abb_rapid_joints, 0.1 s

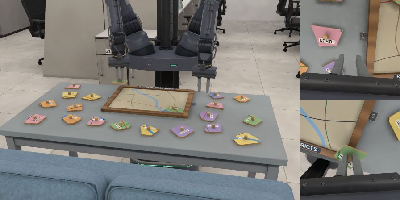R joints -10 33 -19 135 -42 15 14, 308 -229 851, 0 -1 -100, 34 -94 1, 12. L joints -9 42 -17 112 -19 27 -1, 425 223 845, 0 0 -100, -23 -97 0, 29. Torso joints 548. Base. Camera 1919 154 1450, -91 -12 -41, -13 99 -2
T_ROB_R: MoveAbsJ [-9.7,32.5,-19.4,135.3,-42.3,15.0,14.2], vmax, fine, tool0;
T_ROB_R: g_MoveTo 11.9;
T_ROB_L: MoveAbsJ [-8.7,42.0,-17.2,112.0,-18.9,27.0,-0.6], vmax, fine, tool0;
T_ROB_L: g_MoveTo 29.0;
Set_torso [547.6];
Set_base [0.0,0.0,0.0];

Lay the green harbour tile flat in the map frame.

T_ROB_R: MoveAbsJ [-11.0,35.6,-15.6,133.8,-47.0,15.7,11.4], vmax, fine, tool0;
T_ROB_R: g_MoveTo 8.0;
T_ROB_L: MoveAbsJ [-3.4,37.5,-18.1,118.5,-22.5,23.0,-7.0], vmax, fine, tool0;
Set_base [-0.2,0.1,0.0];
